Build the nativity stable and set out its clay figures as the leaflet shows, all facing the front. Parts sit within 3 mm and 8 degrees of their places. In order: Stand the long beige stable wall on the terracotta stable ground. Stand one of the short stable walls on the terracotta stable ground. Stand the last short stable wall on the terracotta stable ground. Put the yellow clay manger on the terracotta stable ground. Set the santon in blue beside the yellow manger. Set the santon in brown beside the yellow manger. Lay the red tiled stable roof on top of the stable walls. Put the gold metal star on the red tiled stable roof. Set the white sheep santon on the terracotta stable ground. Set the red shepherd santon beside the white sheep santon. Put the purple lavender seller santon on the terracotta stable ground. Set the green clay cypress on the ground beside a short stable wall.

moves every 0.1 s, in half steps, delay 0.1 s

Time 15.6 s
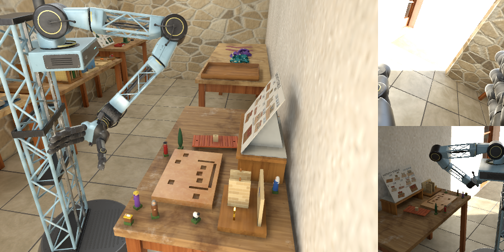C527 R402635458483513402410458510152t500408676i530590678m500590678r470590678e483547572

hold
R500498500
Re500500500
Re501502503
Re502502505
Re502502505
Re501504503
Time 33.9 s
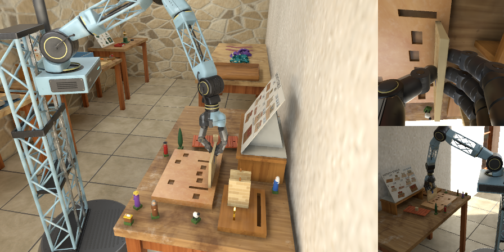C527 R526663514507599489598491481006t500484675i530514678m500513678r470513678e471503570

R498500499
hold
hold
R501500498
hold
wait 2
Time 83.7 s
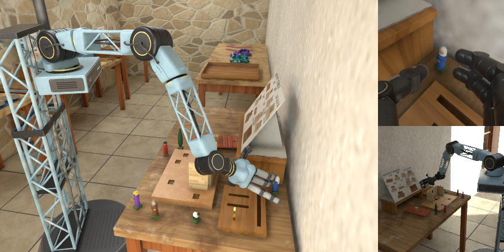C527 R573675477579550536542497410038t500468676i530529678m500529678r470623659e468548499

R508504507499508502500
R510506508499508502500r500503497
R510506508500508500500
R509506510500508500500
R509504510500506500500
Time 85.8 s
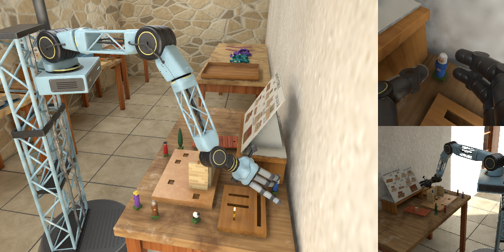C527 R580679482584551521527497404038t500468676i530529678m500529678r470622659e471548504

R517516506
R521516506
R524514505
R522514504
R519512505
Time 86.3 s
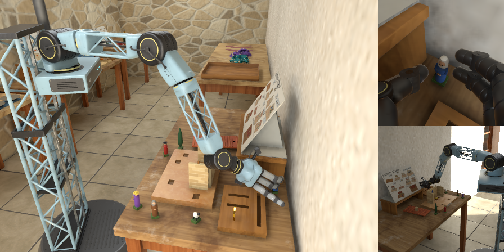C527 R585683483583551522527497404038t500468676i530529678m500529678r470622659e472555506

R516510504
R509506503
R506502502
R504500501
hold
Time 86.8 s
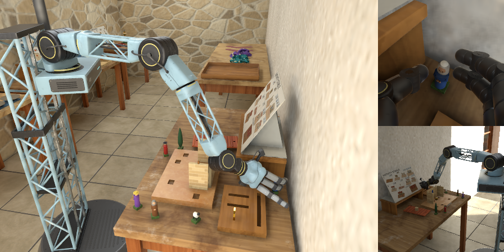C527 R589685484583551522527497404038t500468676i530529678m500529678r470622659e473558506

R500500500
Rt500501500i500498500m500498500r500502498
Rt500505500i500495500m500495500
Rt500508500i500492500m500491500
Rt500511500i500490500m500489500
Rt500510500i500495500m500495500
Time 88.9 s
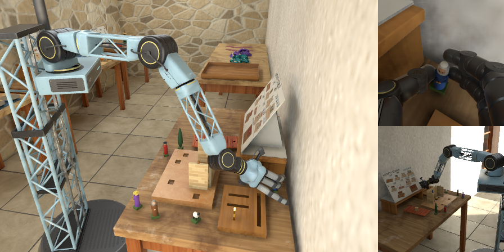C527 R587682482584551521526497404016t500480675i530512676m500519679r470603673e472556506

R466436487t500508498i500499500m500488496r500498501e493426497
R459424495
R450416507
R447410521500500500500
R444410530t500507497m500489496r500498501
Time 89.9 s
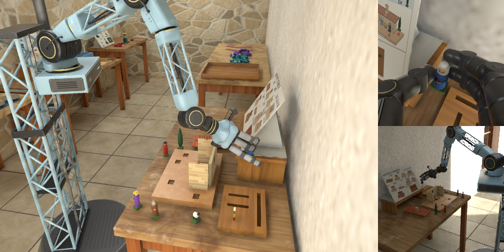C527 R556642493584551518524496403016t500480676i530512676m500520679r470598675e461502513

R408486558t500506498r500496502
R408494558m500489496
R406500557502500501500t500508497i500499500m500488496r500497501
R404502556
R404502558500500500500
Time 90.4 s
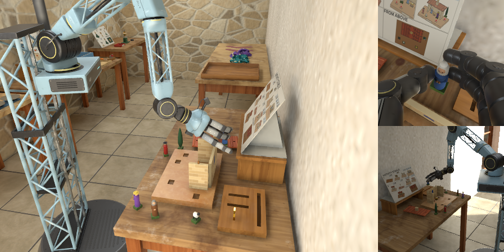C527 R530640507584551517522496403016t500480675i530511676m500519679r470594676e457492518

R406502559500500500500
R406502559
R406504557500502500500
R409518556
R417536552
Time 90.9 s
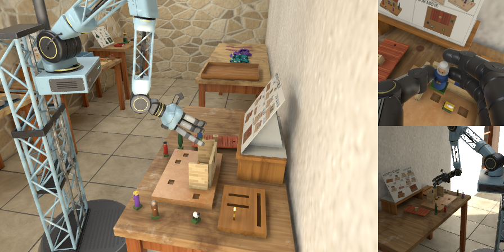C527 R505641523585551515520495402016t500480675i530511676m500519679r470595676e458491522

R436566540503500499500
R456590526
R478606513
R496606505500502500500e539620476
R507594498
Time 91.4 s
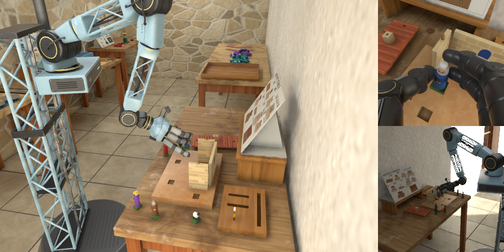C527 R495662529585551515520496402016t500480675i530511676m500519679r470595676e468513518

R515576493t500507498
R522550491
R525528490
R515510493
Rt500506498i500501500
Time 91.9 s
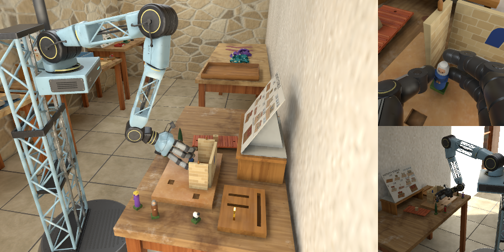C527 R500677527585550515519496402016t500480676i530511676m500519679r470595676e473531515

Rm500489496
hold
R502500501
R510502497m500488496
R518502492t500507498i500499500
R528502487
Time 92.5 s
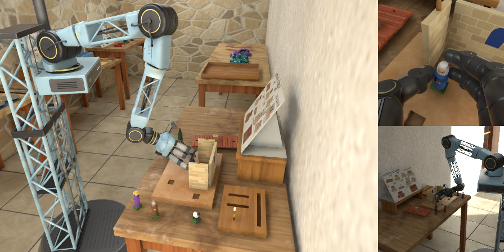C527 R501677526585551514519496402016t500480676i530512676m500519679r470595676e473531515

R536502483
R538502484
R535502485499498502500t500506498i500501500m500489496
R528502487m500490496
R525500490t500505499m500490497
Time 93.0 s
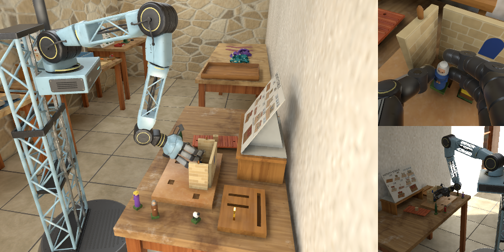C527 R511678522585551515520496402016t500480676i530511676m500519679r470595676e473529516

R517500494t500505498
R512500496t500506498m500489496
hold
Rt500506498
hold
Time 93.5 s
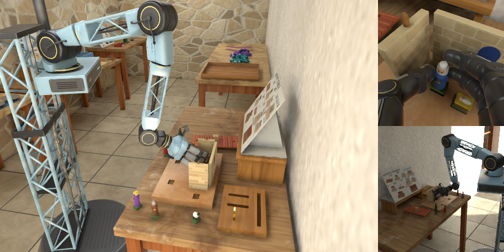C527 R514678521584551515520496402016t500480676i530512676m500519679r470595676e473529516

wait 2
R498500499501498498500
R497502501501496498500
R498506499
R500510500
R500510500
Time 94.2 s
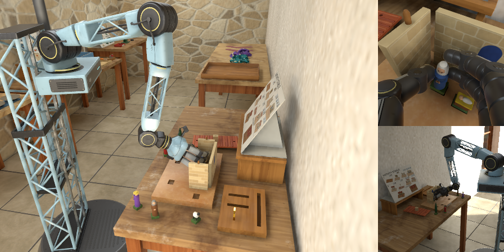C527 R514679521585551517522496403016t500480676i530512676m500519679r470595676e473530515

R500510500
R500510500
R500510500
R500510500
R500510500
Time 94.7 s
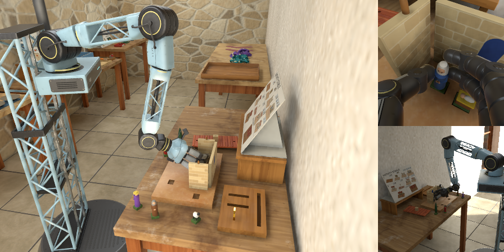C527 R514682521585551517522496403016t500480676i530512676m500519679r470595676e474533515

R500510500
R500498500
hold
hold
hold
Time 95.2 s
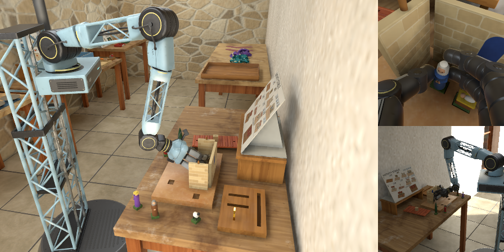C527 R514682521585551517522496402015t500480676i530512676m500518678r470595676e474534515

hold
hold
Rt500503499m500495499
Rt500501500m500499500
Rt500499500i500501500m500501500
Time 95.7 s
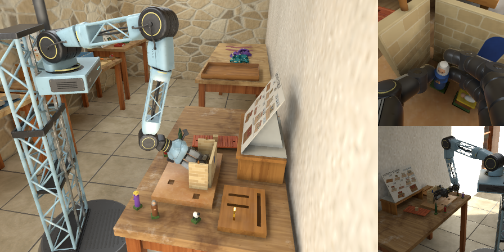C527 R514682521585551517522496402016t500479676i530512676m500519679r470595676e474534515

Rt500499500
Rt500499500i500502500m500501499
Rt500498499i500502500
Rt500495500i500506501m500505500r500502499
Rt500495500i500509501r500515492
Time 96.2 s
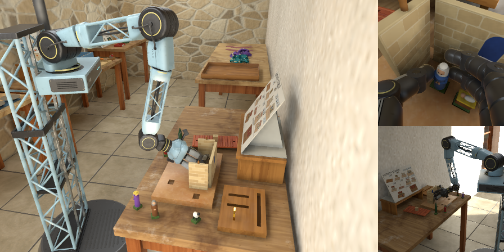C527 R514682521585551517522496402020t500478676i530514676m500521678r470595676e474533515

R499500502i500509502r500520489
Rm500501500r500522486
Ri500504501r500516489
Rr500511491
hold
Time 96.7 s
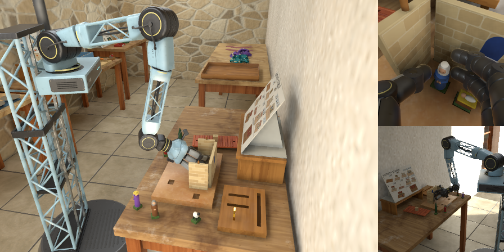C527 R514682521585551517522496402028t500473676i530524678m500525679r470622660e474534515

Rr500502498
Rr500505496
Rr500505496
R496496500r500504496
R489490502r500501499
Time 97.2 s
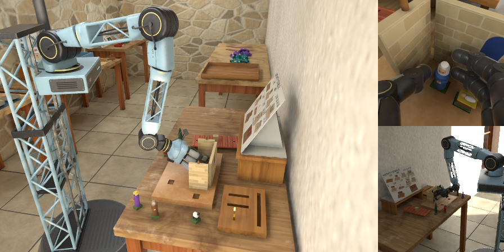C527 R514682521585551517522496402028t500473676i530524678m500525679r470624657e474534515

R477482504r500501499
R465472508r500503497
R453462512
R443452515
R442452513
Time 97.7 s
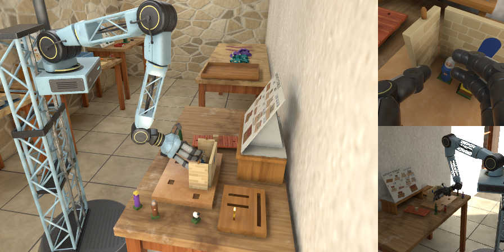C527 R505675523585551517522496402028t500473676i530524678m500525679r470622659e472528515

R451460512
R467474507
hold
R497498501
hold
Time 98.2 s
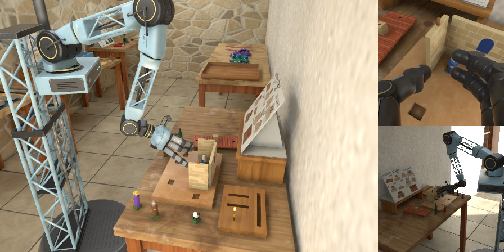C527 R496667525585551517522496402028t500473676i530524678m500525679r470622659e470522515

R500500500
Rt500497501i500506502m500503501
Rt500481505i500523504m500519504
Rt500457506i500557502m500541505
Rt500441500i500579488m500551501
Rt500449495i500571480m500549495
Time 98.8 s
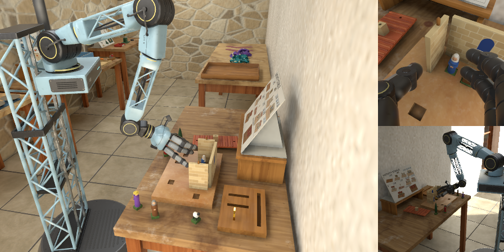C527 R496667525585551517522496402078t500450682i530560684m500551684r470622659e470522515

Rt500467493
Ri500519488
Ri500512491
Ri500509493
R493494495499498502500t500502499m500497500r500503497
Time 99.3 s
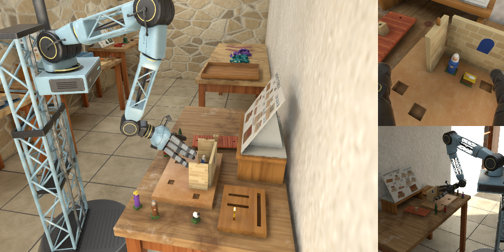C527 R496667525585551517522496402152t500408676i530623659m500590678r470622659e470522515

R481484489499494502500t500507499m500493500
R461480479499490502500t500510500m500490500
R441484470499486504500t500510499m500489499r500503497
R427490460499482504500t500510500m500489500
R419496455499476504500t500508500m500490500
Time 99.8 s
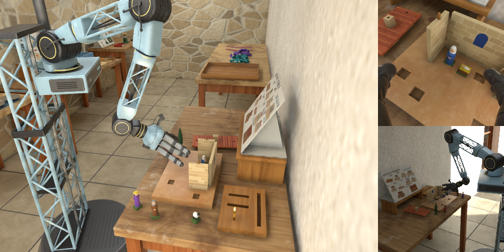C527 R484663519581553524532495405132t500420676i530625657m500576678r470621660e467518509

R412498450500474506500t500507500m500490500
R411500448499474508500t500506500m500489500
R417500442497472507500t500506499m500488500
R428500430496470505500t500507499m500488500
R446500416498470506500t500508499m500488500
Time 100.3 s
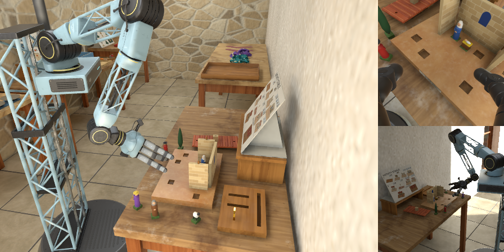C527 R461663504570558542554495416107t500430676i530625657m500560678r470621661e461520497

R469500405497472507500t500508500m500489500e488506476
R495500398495472507500t500509500m500488500e494508487
R514500399495472507500t500509500m500488500e497512490
R523500398493472506500t500510500m500488500e498518489
R527500399494474504500t500510500m500488500e499520487
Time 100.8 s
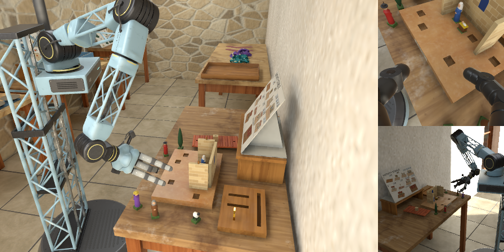C527 R459663478553564556575496434078t500441676i530625657m500543678r470621661e458523492

R527502399494476504500t500510500m500488500e498530482
R527504399494478504500t500509500m500495500e496536477
R525508409495480502500t500510500m500495500e493540474
R520516422496486500500t500511500e491542473
R515522444496492500500t500512500
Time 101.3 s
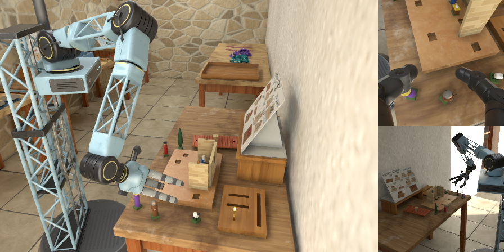C527 R465665452538568563587497451054t500454676i530625657m500532678r470621661e457534485

R508528467t500512500
R505524487t500501499m500496499
Rt500503499i500497502m500491498r500502499
Rt500502500i500500499m500501500r500504496
Rt500504501i500501499m500503501
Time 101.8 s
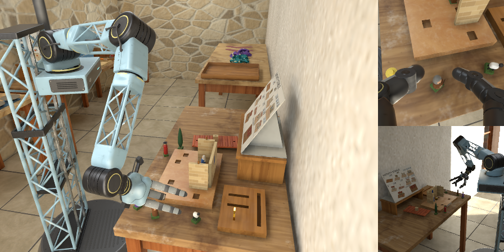C527 R466669448538568563588496452041t500462675i530623659m500526677r470621660e455538482

Rt500504500
R500508500t500501500i500501500m500499500r500501499
R500522500t500502500m500501500r500501500
R499538502500498500500
R500550500m500501500e501544492
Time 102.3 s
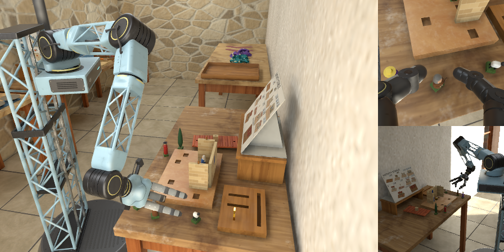C527 R466674448537568563588496452040t500466676i530624658m500530678r470625657e455542481

R500552500i500501499e501548492
R499544502e500540494
R499532502e496524492
R499522502e498516495
R500512500
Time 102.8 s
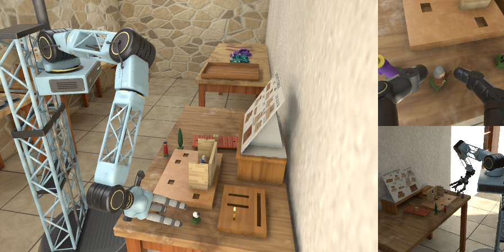C527 R466684448537568563588496453040t500467676i530623658m500530678r470625657e455550479

R500504500
hold
Rt500502500m500498500
Rt500505500m500495500
Rt500509500m500491500
Rt500511500m500489500
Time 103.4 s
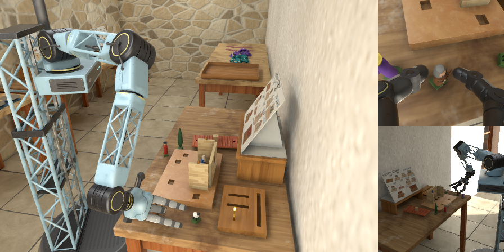C527 R466685448537568563588496452035t500469676i530623658m500528678r470625657e455551479

Rt500502499i500501499m500497499r500499501
Rt500505499i500498501m500493498r500495504
Ri500494505m500493497r500493506
Rt500505499i500493506r500493506
Ri500495504r500492506
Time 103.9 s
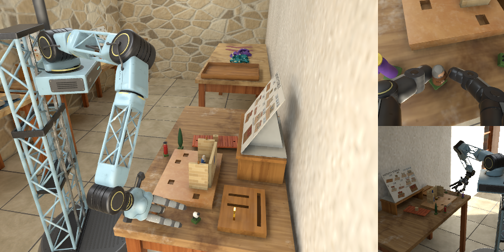C527 R466685448537568563588496452022t500475676i530617664m500521677r470620661e455551479

Ri500497502r500492506
Ri500497502r500492506
R501496503r500492505
R504482508500504500500i500496502r500493504
R507466515497508501500
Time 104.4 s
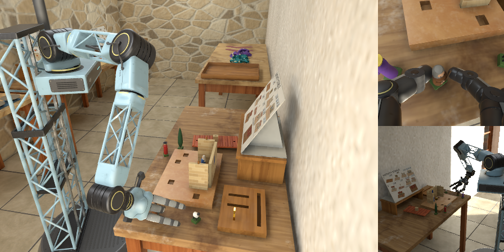C527 R467685448537568563588496452022t500476676i530612668m500521677r470608670e455551479

R512462532489522507500i500496503r500495503
R517464547482538513500i500494504r500494503e540412575
R519468558479550518500e547404598
R521474563480556520500i500499500m500494499e544408610
R522480566482560521500i500501499
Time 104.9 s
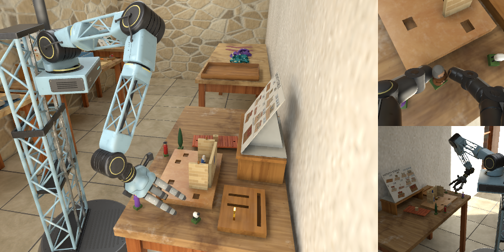C527 R471676459547579539568496427022t500476676i530604673m500521677r470600674e462532494

R524486567486562520500i500500499
R525488565491562518500t500505498i500497501
R526490563495562513500
R526492563498564506500t500505499i500496502e517460598
R525494565499566502500
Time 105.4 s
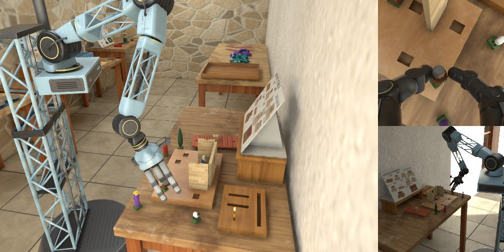C527 R478672477547589501510496401021t500476675i530602673m500521678r470600674e470511527

R526498563500562496500
R523498558498556489500
R516500542497542490500
R512502526496524492500t500504499m500495498
R508502512498514495500m500496499
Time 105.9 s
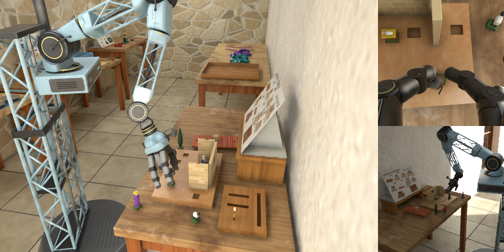C527 R483672489547586481468496405012t500480675i530600674m500515676r470600674e473508545

R506502507497508497500t500500501i500525483m500503502r500525483
Ri500524484m500501501r500524484
Rt500502500i500513492m500497500r500513491
Rt500499501i500508494m500502501r500508493
R501496498
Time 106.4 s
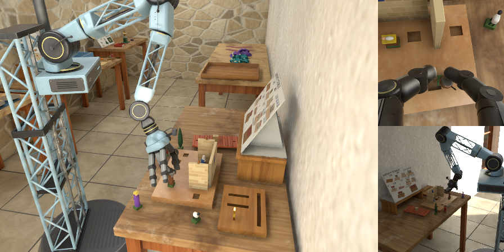C527 R484672490548585477463495407009t500481675i530620661m500514677r470619661e475510550

R503488497
R504478495
R505470491504502501500
R505470491509502505500t500497500m500503500
R505480493520504510500t500494500m500507500
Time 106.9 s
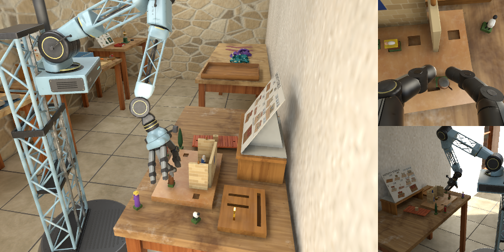C527 R485667489547585478462497407013t500480676i530624657m500517678r470624657e472505549

R505488493527506512500t500491500m500510500
R503488493527504512500t500489500m500511500e448448404
R502488494527502514500m500508500e451458414
R501492498525502513500e451466414
R502492494521502512500e450472415
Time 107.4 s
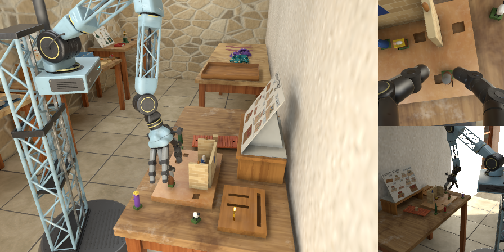C527 R485664488537593496458513410037t500469676i530624657m500529678r470624657e461491529

R503492493519502511500e455480426
R502492494517500511500e464488442
R503494497515500510500e475494459
R504494495515500512500e488500476
R502494494515502512500
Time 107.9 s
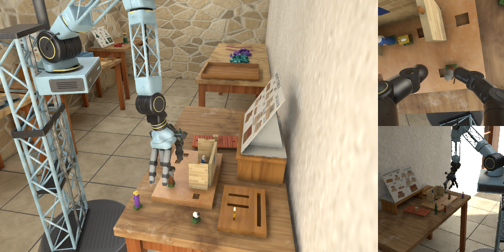C527 R486662486526596511454523414039t500467676i530624657m500530678r470624657e450487512

R503494497514502514500
R503490497513502522500
R501488496510504529500
R501488496503508533500
R503488497493510531500
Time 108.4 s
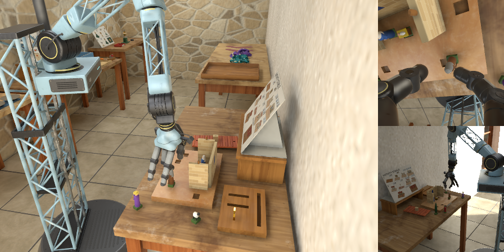C527 R485660486509597521447522418039t500467676i530624657m500530678r470624657e457491521

R503488497483510530500
R503488499476510525500
R502490501472510519500
R499492502468512516500
R497494503466510511500
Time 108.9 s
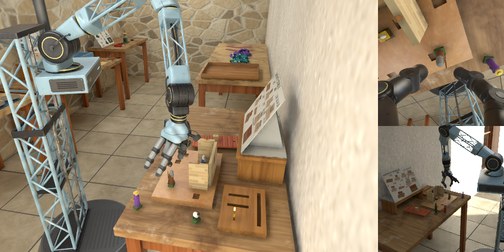C527 R485656484487599500435492424040t500467676i530624657m500530678r470625657e469499553

R496496505464508506500
R493500506463508501500
R492506510463508497500
R494508511463506491500
R492508510464502487500
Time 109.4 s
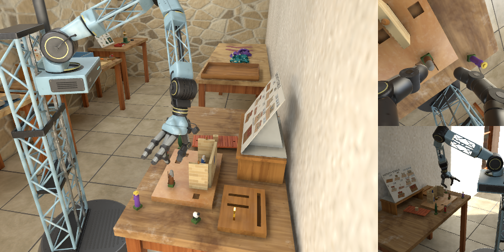C527 R484656485485595473430471435040t500467676i530624657m500530678r470625657e471504575

R490508509466502481500
R490512509470502476500
R489512507477500476500
R488508504479500475500
R488508504483502472500e487446384
